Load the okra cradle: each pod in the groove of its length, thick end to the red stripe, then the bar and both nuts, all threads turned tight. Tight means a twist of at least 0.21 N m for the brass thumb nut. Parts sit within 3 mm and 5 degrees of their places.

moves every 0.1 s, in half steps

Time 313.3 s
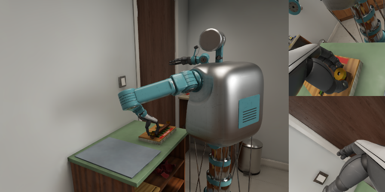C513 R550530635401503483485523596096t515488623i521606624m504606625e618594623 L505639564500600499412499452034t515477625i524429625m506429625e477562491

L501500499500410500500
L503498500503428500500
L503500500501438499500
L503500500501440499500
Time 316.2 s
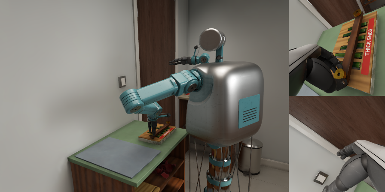C513 R550530635401503483485523596096t515488623i521606624m504606625e618594622 L506639563500600499519499402023t516473624i524435625m506434625e480562481

L499502499500578500500
L499500499500570500500t500489497m500505498
L497500500500564500500
L499502501500562500500
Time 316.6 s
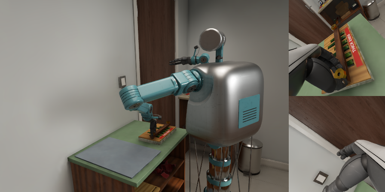C513 R550530635401503483485523596096t515488623i521606624m504606625e618594622 L506639563499600499470499405023t516472624i524435626m506435625e480558479

L499502501500564500500t499489497i499506498
L499500501499568501500
L499500501499570501500
L499500501500582500500
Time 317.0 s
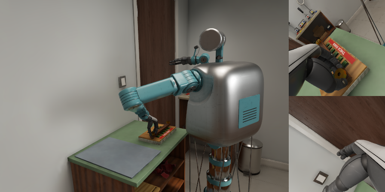C513 R550530635401503483485523596096t515488623i521606624m504606625e618594623 L506639563499600500429499430023t516472624i524435625m507435625e478560484

L500500500499596499500
L501500501499606499500
L501500501497610500500t498490497
L501500501499610501500e496532592
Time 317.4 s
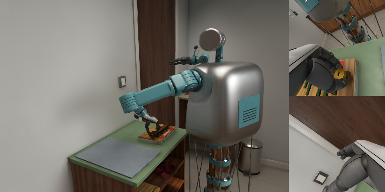C513 R550530635401504484485523596096t515488623i521606624m504606625e618594623 L506639563500600500400500498023t516473624i524435625m507435625e477568498

L501500501499610501500
L501500501499610501500
L501500501499608501500
L501498501497608503500
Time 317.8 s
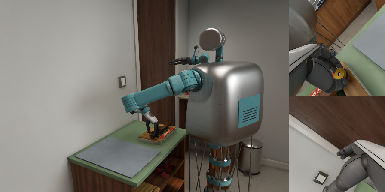C513 R550530635401504484485523596096t515488623i521606624m504606625e618594622 L506639564500600501427500568023t516473624i524435625m507435625e477573515

L501498501497608503500t497489498i500505499e509500574
L501498501497596503500e504482562
L501498501499576501500e500472550
L501498501499548501500
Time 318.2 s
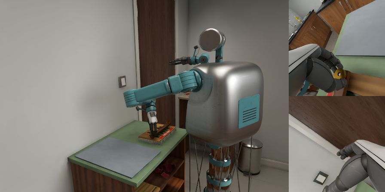C513 R550530635401503484485523596096t515488623i521606624m504606625e618594623 L506639564500600500479500598023t515472624i524435625m507434625e478570527

hold
L501500499
hold
hold
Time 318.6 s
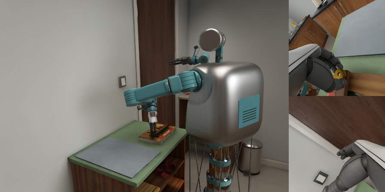C513 R550530635401503483485523596096t515488623i521606624m504606625e618594623 L505639564500600500483500599023t514472624i524435625m507434625e479570529

Lt499493498i499503499m500504499
L500500500t500498500i500501500m500501500
L500500500500496500500t500501500i500499500m500499500
L500500500501490501500t500501500i500498500m500498500
L500500500500474503500t500502500i500498500m500498500
L500500500499456501500t500503500i500497500m500498500e495494486
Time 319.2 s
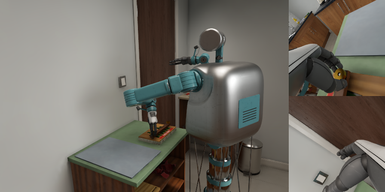C513 R550530635401503483485523596096t515488623i521606624m504606625e618594623 L506639564499600500475500597027t514474625i524433626m507431625e478570528

L500500500500430500500t500503500i500497500m500497500
L500500500501406499500i500497500m500498500
L499500499501394499500
L499500499500392500500t501501500
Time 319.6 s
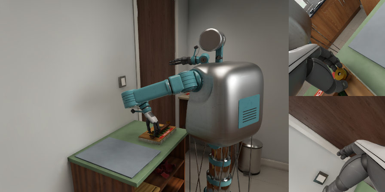C513 R550530635401503483485523596096t515488623i521606624m504606625e618594623 L506639564500600500430500571032t514477625i524430626m507429625e476569518

L500500500501392501500i499500500e492482416
L500500500501392501500
L501500499501392499500
L500500497501392499500
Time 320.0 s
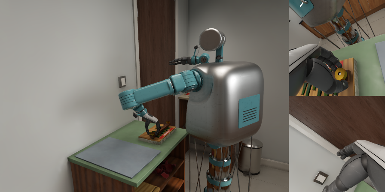C513 R550530635401503483485523596096t515488623i521606624m504606625e618594622 L506639564499600499401499490033t515477624i524429626m507429625e475565500

L499500499503392500500
L500500500501394501500
L503500500503410500500
L503500500503428500500
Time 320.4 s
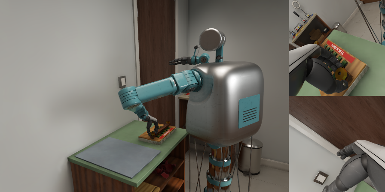C513 R550530635401503483485523596096t515488623i521606624m504606625e618594622 L505639564499600499429498430033t515477625i524429626m507429625e478559485

L501500499501438499500
L501500499501440499500
L503500500501440499500
L501498501500440500500
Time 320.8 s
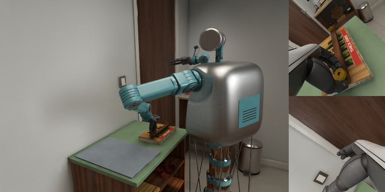C513 R550530635401503483485523596096t515488623i521606624m504606625e618594622 L506639563499600499467499406033t515477625i524429626m507429625e479557480

L500500500500436500500
L500500500500426500500e506528497
L500498503501414501500
L497498503503414500500
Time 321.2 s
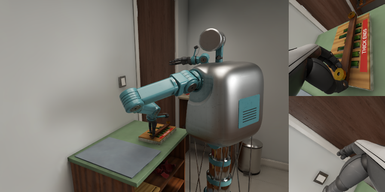C513 R550530635401503483485523596096t515488623i521606624m504606625e618594623 L506639563500600498516498401033t515477625i524429626m507429625e480562480

L496498504504428502500
L499500501501452501500
hold
hold
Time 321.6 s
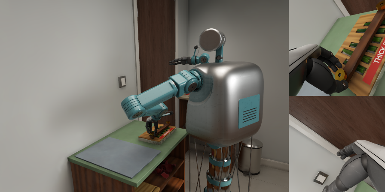C513 R550530635401503483485523596096t515488623i521606624m504606625e618594623 L505638564499600500557500418033t515477625i524429626m507429625e481570484

L500500500500500500500
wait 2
L501502499t500496500i500504500m500504500
L501504499499502499500t500494500i500506500m500505500
Lm500505500
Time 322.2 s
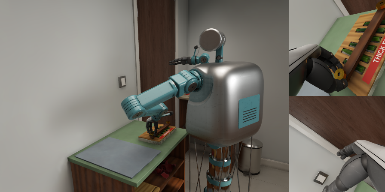C513 R550530635401503483485523596096t515488623i521606624m504606625e618594623 L506639564500600500557500418026t515474625i524433626m507433625e481570484

L499500501500502500500t500500499i500506500m500506500
L499500501500504500500t500501500i500501500m500503500
L500500500500506500500t500494499i500503499m500502499
L501500499500508500500t501488497i500504498m499502498
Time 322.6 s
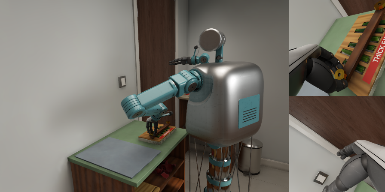C513 R550530635401503483485523596096t515488623i521606624m504606625e618594623 L506639564500600500555500416025t515475625i524435626m507435626e481570484

L501500499500514500500t501485496i499506498m499504498
L500500500500532500500t501487497
L499500501500550500500m500505498
L500500500499568499500
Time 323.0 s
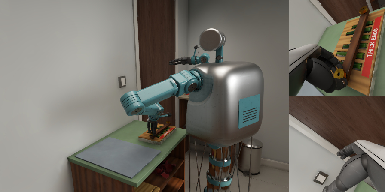C513 R550530635401503483485523596096t515488623i521606624m504606625e618594623 L506639564500600499529499404022t516472624i524435625m506435625e480565481

L500500500499580499500t500488497
L500500500501578499500
L500500500501568499500
L499500501500562500500
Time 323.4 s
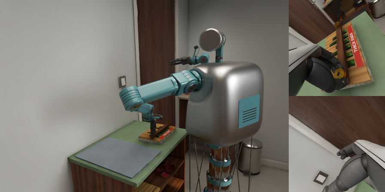C513 R550530635401503483485523596096t515488623i521606624m504606625e618594623 L506639563500600499477499403022t516472624i524435625m506435625e480558479

L499500501500562500500
L499500501500562500500
L499500501500564500500t498489497
L500500500500574500500
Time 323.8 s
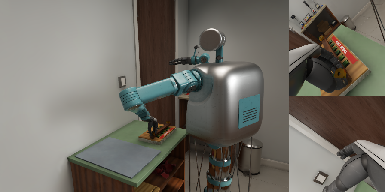C513 R550530635401503483485523596096t515488623i521606624m504606625e618594623 L506639564500600499437499423022t517472624i524435625m506435625e479560483

L500500500500586500500e489526549
L500500500500592500500
L501500501500592500500
L501498501500582500500
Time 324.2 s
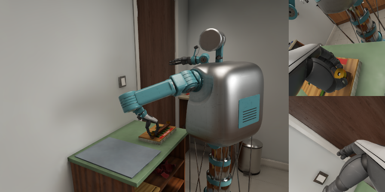C513 R550530635401503484485523596096t515488623i521606624m504606625e618594623 L506639564500600500403500475022t516472624i524435625m506435625e477566493

L500498500500566500500
L500498500499540501500
L501500501499518501500t497489497i499507498
hold
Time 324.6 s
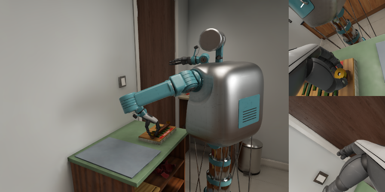C513 R550530635401503484485523596096t515488623i521606624m504606625e618594623 L506639564500600500400500499022t516472624i524435625m506435625e477570501

L500498500
hold
L500500500499504501500t498481494i498511497m500508497
L500500500499514501500t500468487i497517494m500514494
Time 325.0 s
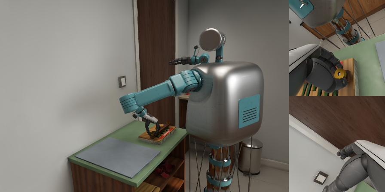C513 R550530635401503483485523596096t515488623i521606624m504606625e618594623 L506639564500600500400500502021t516471624i524435625m506435625e477570501

L501498501500526500500t501462483i497521492m499517492
L501498501500538500500i497521492m499518492
L501498501500546500500
L503498500499548501500i496521492e500506544
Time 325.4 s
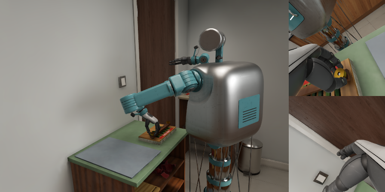C513 R550530635401504483485523596096t515488623i521606624m504606625e618594623 L505639564500600500404500529019t516470624i525436625m505436625e477572507

L503500500499548501500
L503500500500550500500
L503498500500550500500
L500498500499550501500
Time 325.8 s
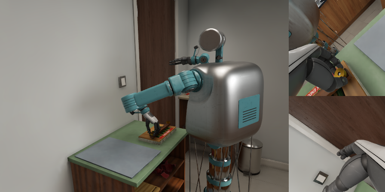C513 R550530635401503484485523596096t515488623i521606624m504606625e618594623 L506639564500600500420500559019t518470624i524436625m505437625e477573514

L500500500499542501500
Lt497463482
L499498499500508500500
hold
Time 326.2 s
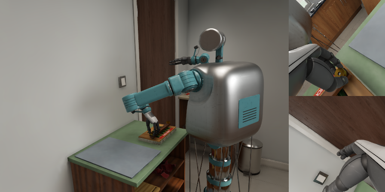C513 R550530635401503483485523596096t515488623i521606624m504606625e618594623 L506639564500600500429500570019t519470624i524435625m504437625e478574518

hold
L501498499500508500500t495463482
L501498499500514500500
L499500499500518500500t494463482
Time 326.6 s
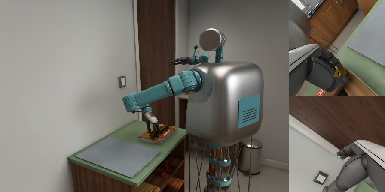C513 R550530635401503483485523596096t515488623i521606624m504606625e618594623 L506639564500600500433500574019t519470624i524435625m504438624e478574519

L499498499500518500500
L499498499500512500500
Lt493463482
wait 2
Lt496481493i498511496m501509496
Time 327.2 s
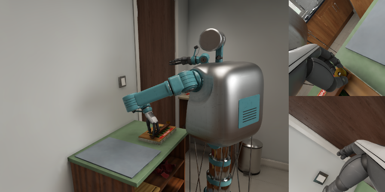C513 R550530635401503483485523596096t515488623i521606624m504606625e618594623 L506639564500600500437500578019t519470624i524435625m504437625e478574520

Lt501500500i500501500m500501500
Lt500501500i500499500m500499500
Lt499501500i500499500m500498500
L499500499t499501500i500498500m500498500
Lt499502500i500498500m500498500
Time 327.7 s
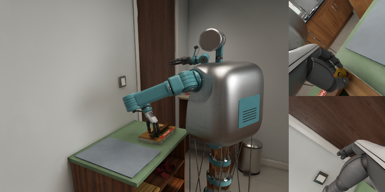C513 R550530635401503483485523596096t515488623i521606624m504606625e618594623 L506639564500600500438500578024t520473624i524433626m504435625e478574520

Lt497507500i500494500m501493500
Lt496506500i500496500m501492500
Lt497504500m502495500
Lt498501500m502499500
